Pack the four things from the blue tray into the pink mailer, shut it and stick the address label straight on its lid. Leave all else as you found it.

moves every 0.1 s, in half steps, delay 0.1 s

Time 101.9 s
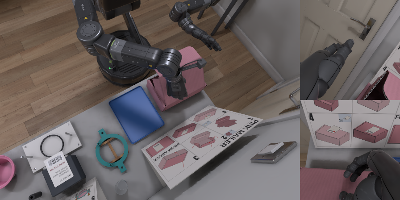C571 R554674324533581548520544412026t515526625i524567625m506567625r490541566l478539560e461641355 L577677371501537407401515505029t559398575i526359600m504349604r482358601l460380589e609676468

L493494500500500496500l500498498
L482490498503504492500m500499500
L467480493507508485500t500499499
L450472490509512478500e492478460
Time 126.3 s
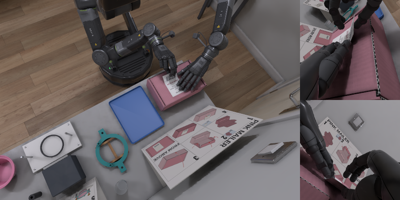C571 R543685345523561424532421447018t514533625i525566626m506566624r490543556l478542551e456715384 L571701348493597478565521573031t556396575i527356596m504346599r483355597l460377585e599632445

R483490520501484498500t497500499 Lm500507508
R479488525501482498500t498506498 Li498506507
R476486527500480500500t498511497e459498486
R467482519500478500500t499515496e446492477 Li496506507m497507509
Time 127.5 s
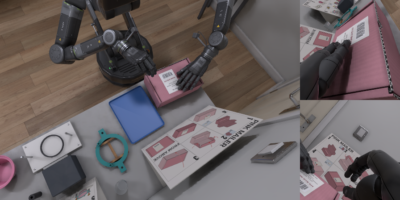C571 R516674338556564447550423460015t513538624i522568626m505568625r490543556l478542551e410700372 L570701348493597478566521572030t556396575i527357597m505346601r483355597l460377585e599632445

R455482469507482497500 Lm496509509
R476490485504490498500 Li498505506m496509510
hold
Li498505505
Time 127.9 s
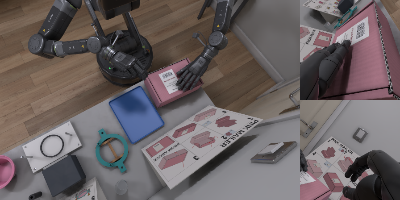C571 R508671333563564456553424463016t513537624i521568625m504568625r490543556l478542551e393687373 L570701348493597478567521572030t556396575i526357598m505346602r483355597l460377585e599632446

hold
Lm496509509
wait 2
R504500500 Li499504504
hold
R504500500
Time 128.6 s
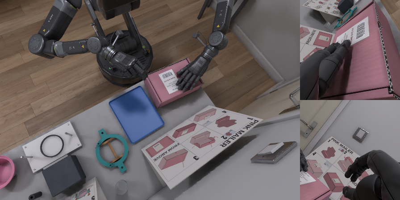C571 R509671333563564456553424463016t513537624i521568625m504568625r490543556l478542551e393688374 L570701348493597478567522571029t556396575i526357598m505346602r483355597l460377585e599632446

Lm495509509
hold
hold
L505506503
L504496505i499504504m495510509
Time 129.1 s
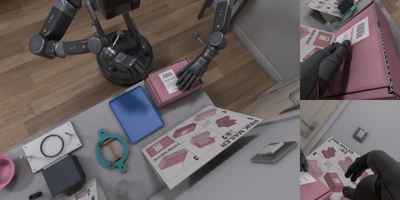C571 R509671333563564456553424463016t513537624i521568625m504568625r490543556l478542551e393688373 L570701348493597478567521571030t556396575i526357597m505346602r483355597l460377585e599632446

L500486507
L494478513
L480480532505500496500i500499500m499508507
L463486550504502498500i501497497m500505505
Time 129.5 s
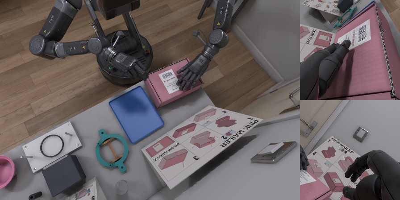C571 R509672333563565456553424463016t513537624i521568625m504568625r490543556l478542551e393688373 L569698349494598480566519573024t556396575i526361601m500354608r483355597l460377585e599628446

L454492561503504499500i501497496
L454496558500504500500m501501501
L466506542500504500500m504493494
L479516525m504491492
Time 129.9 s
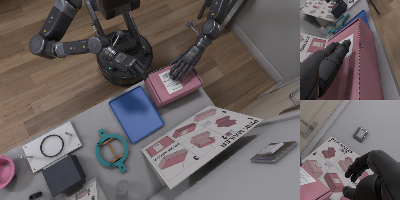C571 R509671333563564456553424463016t513537624i521568625m504568625r490543556l478542551e393688373 L560697361495598481568518571024t556396575i526357597m500357612r483355597l460377585e599621452

L490522512m503492492
L496524507m501496495
L500520504m501498498
L501516503
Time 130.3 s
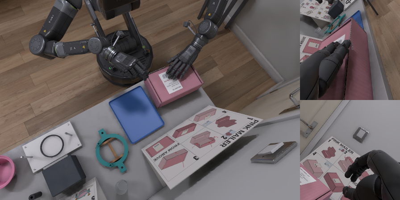C571 R509671333563565456553424463016t513537624i521568625m504568625r490543556l478542551e393688373 L559701363494598481568518571030t556396575i527356596m503345600r483355597l460377585e600621453

L499512502i501500500m501501502
L499510502i501500501m502503504
Li501502503m502504505
Li500502503m502505506
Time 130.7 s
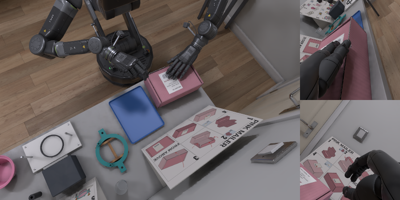C571 R509671333563565456553424463016t513537624i521568625m504568625r490543556l478542551e393688373 L559702363493598479568520571033t556396575i527354594m504343598r483354596l460377585e601624453

Li500503504m501506507r499501502
Rt502488500i502500500m502500500r500497510l501497509 L498502503i500504505
Rt502483500i502506500m502506500 L498496503
Rt502479500i502511500m501511500 L503480507m502506507r500500499
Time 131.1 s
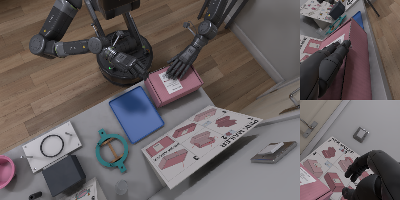C571 R509672333563565456553424463022t514532625i522568626m506568625r490541561l478539556e393688373 L559701363493598479568520571031t556396575i527355596m504344599r482355597l460377585e601624454

Rt501480500i501516500m500516500 L509460513m502506506r500499498
Rt500481500i500517500m500517500 L523442527m501505505
Rt500486500i500513500m500513500 L542432546500498500500i500499499m499499499r500498497
L553444555496496502500i500498498m499496496r500498497
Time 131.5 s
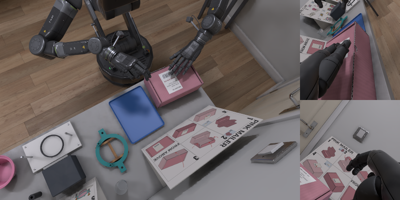C571 R509672333563564456553424463065t515507625i524587626m506587626r490540566l479539560e393688373 L562693366494598481568518571027t556396575i527358599m506351606r482357600l460377585e600618457

L551464554495494504500e532516580
L546480548495494504500e535538572
L543486544497494505500i500499499e532542570
L551484551494492506500r500497497e530550580
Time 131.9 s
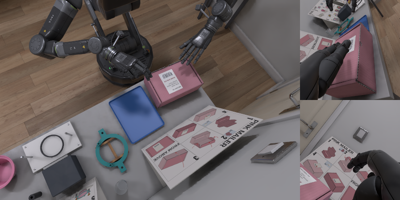C571 R509672333563565456553424463075t515501625i524592626m506592626r490540566l479539560e393688373 L572686376492597477565522573030t556396575i527356597m505347602r482357601l460377585e607620473

L563480568491490506500i500499499e529568604
L567482571491490506500i500499499r500497497e520566603
L555486556494492506500r500498497
L530492531497494505500
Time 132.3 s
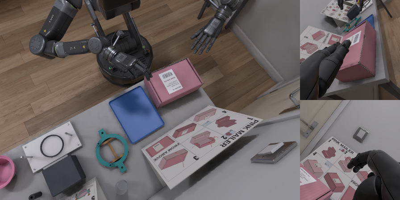C571 R509671334563565456553424463075t515501625i524592626m506592626r490540566l479539560e393688373 L585683388490595471559529575030t556396575i527355595m505347602r482355597l460377585e613632493

L511496512499498502500
Lr500499498
L497498501r500499498
Lr500498497
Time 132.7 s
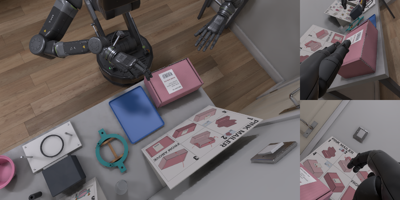C571 R509672333563565456553424463075t515501625i524592626m506592626r490540566l479539560e393688373 L587682391489595470557531576030t556396575i527355595m505347602r483357600l460377585e613635498

Lr500497497
hold
R496498502
Lr500498497
R496496502 Lr500499499
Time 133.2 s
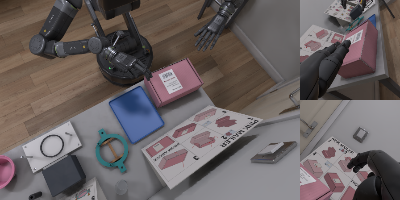C571 R509672333563565456553424463075t515501625i524592626m506592626r490540566l479539560e393688373 L587682391489595470557531576030t556396575i527355595m505347602r483355597l460377585e613635498

Lr500501500
hold
Lr500501501
hold
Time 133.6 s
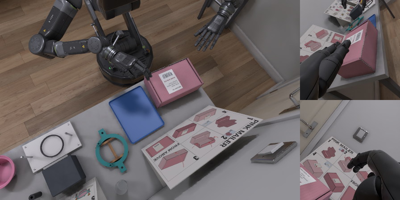C571 R509671333563565456553424463075t515501625i524592626m506592626r490540566l479539560e393688374 L587682391489595470557531576030t556396575i527355595m505347602r483355597l460377585e613635498

hold
hold
hold
hold
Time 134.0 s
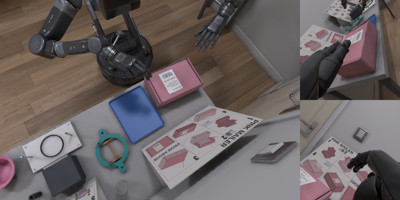C571 R509671333563565456553424463075t515501625i524592626m506592626r490540566l479539560e393688374 L587682391489595470557531576030t556396575i527355595m505347602r483355597l460377585e613635498

hold
hold
hold
hold
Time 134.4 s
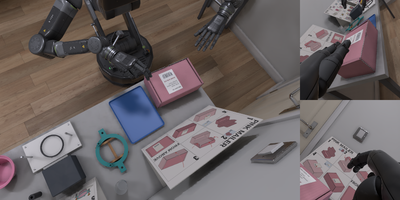C571 R509671333563565456553424463075t515501625i524592626m506592626r490540566l479539560e393688374 L587682391489595470557531576030t556396575i527355595m505347602r483355597l460377585e613635498

hold
hold
hold
hold
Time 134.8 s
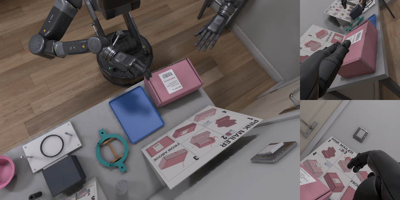C571 R509671333563565456553424463075t515501625i524592626m506592626r490540566l479539560e393688374 L587682391489595470557531576030t556396575i527355595m505347602r483355597l460377585e613635498

done
